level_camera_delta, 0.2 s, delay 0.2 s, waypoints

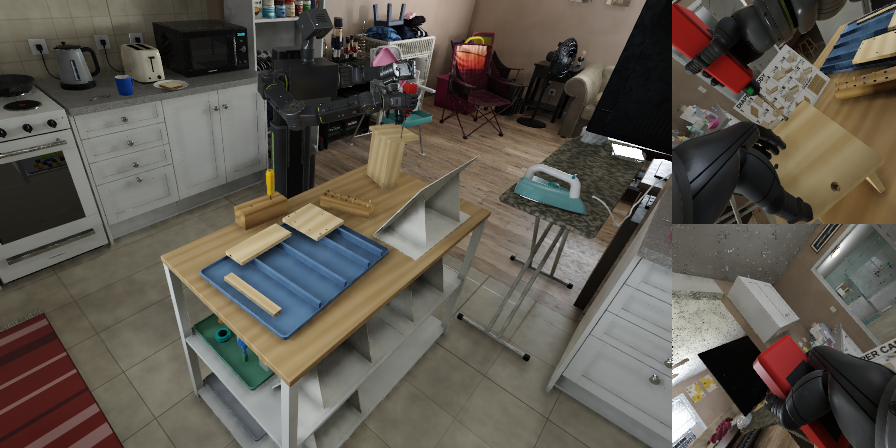R 348 437 1567, 72 2 69, 68 -21 -70, 3, tips 21 28 101, 15 49 97, 4 38 94, -11 41 97, -25 52 92. L 293 574 1668, 0 100 0, -43 0 90, 70, tips 12 2 104, 17 -80 105, 3 -81 105, -11 -81 102, -24 -82 89. Base. Camera 1646, 4 57 82, 100 -7 0

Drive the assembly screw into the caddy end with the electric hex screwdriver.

R501503500501500499497t496527490i502485493m503492494r503492496l503496499 L501500500500500500501t500500500i500500500m500500500r500499500l500500500 B500500500
